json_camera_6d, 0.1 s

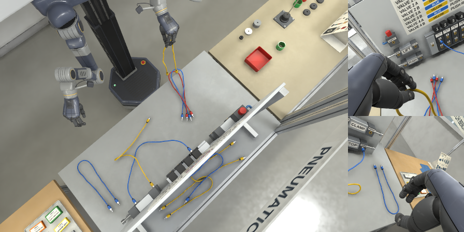R -456 17 1048, 3 50 87, 3 87 -50, 27, tips 15 26 125, 24 68 126, 6 68 125, -10 40 66, -22 39 60. L -33 -358 1034, -3 53 85, -67 -64 37, 0, tips 14 -39 125, 26 -52 126, 5 -48 125, -11 -43 56, -22 -42 51. Base. Camera 2173, 0 -24 -97
{"right": {"position": [-0.456, 0.017, 1.048], "rotation": [0.999, -0.039, -0.008, 0.030, 0.866, -0.498], "gripper": 0.027, "thumb": [0.015, 0.026, 0.125], "index": [0.024, 0.068, 0.126], "middle": [0.006, 0.068, 0.125], "ring": [-0.010, 0.040, 0.066], "little": [-0.022, 0.039, 0.060]}, "left": {"position": [-0.033, -0.358, 1.034], "rotation": [-0.738, 0.561, -0.375, -0.674, -0.638, 0.372], "gripper": 0.000, "thumb": [0.014, -0.039, 0.125], "index": [0.026, -0.052, 0.126], "middle": [0.005, -0.048, 0.125], "ring": [-0.011, -0.043, 0.056], "little": [-0.022, -0.042, 0.051]}, "base": [0.000, 0.000, 0.000]}

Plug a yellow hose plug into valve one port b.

{"right": {"position": [-0.457, 0.017, 1.048], "rotation": [0.999, -0.039, -0.008, 0.030, 0.867, -0.497], "gripper": 0.027, "thumb": [0.015, 0.026, 0.125], "index": [0.024, 0.068, 0.126], "middle": [0.006, 0.068, 0.125], "ring": [-0.010, 0.040, 0.066], "little": [-0.022, 0.039, 0.060]}, "left": {"position": [-0.033, -0.361, 1.026], "rotation": [-0.735, 0.561, -0.381, -0.677, -0.637, 0.369], "gripper": 0.000, "thumb": [0.018, -0.068, 0.112], "index": [0.020, -0.038, 0.120], "middle": [0.004, -0.036, 0.118], "ring": [-0.010, -0.043, 0.055], "little": [-0.021, -0.041, 0.051]}, "base": [0.000, 0.000, 0.000]}
